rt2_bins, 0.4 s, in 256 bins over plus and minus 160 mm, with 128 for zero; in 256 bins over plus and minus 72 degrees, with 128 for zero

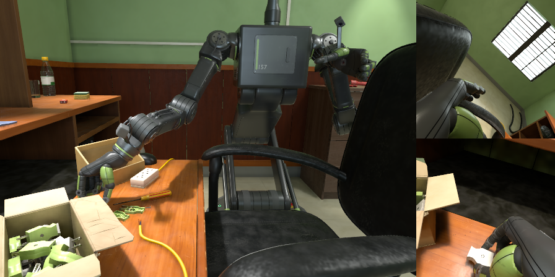R 575 -551 28, 41 -1 -91, -4 -100 0, 12, tips 15 26 124, 15 64 126, 6 44 68, -10 40 61, -21 39 55. L 461 70 376, 61 -76 -21, -77 -64 7, 96, tips 15 12 123, 21 -106 124, 4 -106 125, -13 -107 122, -28 -104 102. Camera 1155 -299 342, -97 4 -24, 4 100 1

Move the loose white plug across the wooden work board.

0 128 128 142 128 128 128 255 128 124 129 127 132 129 128 128 126 128 129 127 128 128 127 128 128 128 128 128 128 0 128 128 128 128 128 128 128 128 128 128 128 128 128 128 128
